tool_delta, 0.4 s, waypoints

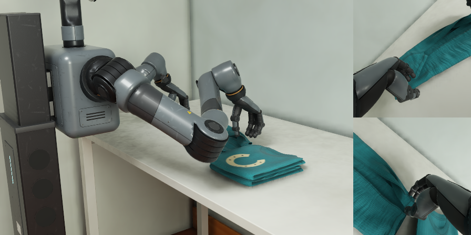R 209 444 1496, -12 99 -7, 87 14 46, 31, tips 17 23 124, 26 71 124, 6 71 125, -15 71 121. L -15 443 1740, -11 99 -6, -87 -13 -47, 32, tips 17 -23 124, 26 -71 125, 6 -71 124, -15 -71 121. Base. Camera 507, -1 25 97, 100 3 0

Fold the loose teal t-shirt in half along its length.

R502496498500500503504t500498500i500503500m500502500r500502500 L506496496500499505504t500503500i500498500m500498500r500498500 B500500500
